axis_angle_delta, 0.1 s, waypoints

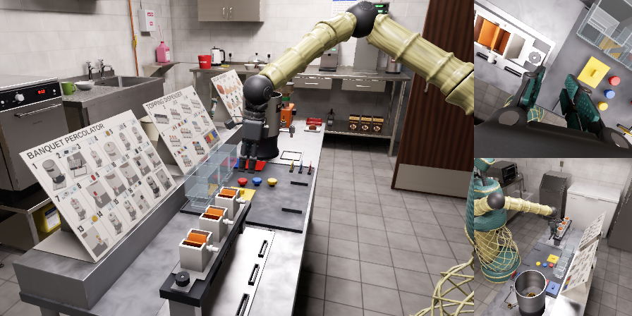R 803 -85 215, 11 4 -99, 13 -99 -3, 39. Base. Camera 642 829 614, 19 -91 -38, -98 -21 0

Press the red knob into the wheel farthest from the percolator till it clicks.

position: 1.1 -4.8 -2.2; rotation: 0.10 -0.49 0.87 5.2; gripper: 5.2
base: 0.0 0.0 0.0
